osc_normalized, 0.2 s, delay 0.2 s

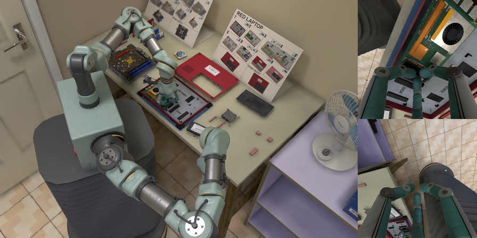R 347 -316 990, 0 0 -100, -92 39 0, 13, tips 0 -15 146, 13 7 146, -13 7 147. L 386 212 825, 0 0 -100, 12 99 0, 9, tips 0 13 131, 10 -6 131, -10 -6 131. Base. Camera -3 -848 2136, 24 57 -79, 93 -37 1

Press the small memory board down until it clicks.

[0.000, 0.000, 0.000, 0.000, 0.000, 0.000, 0.81, 0.000, 0.000, 0.000, 0.000, 0.000, 0.000, 0.000, 0.000, 0.000, -0.011, -0.001, 0.002, 0.008, -0.005, 0.092, 0.83, 0.000, 0.000, 0.000, 0.000, 0.000, 0.000, 0.000, 0.000, 0.000, 0.000, 0.000, 0.000]
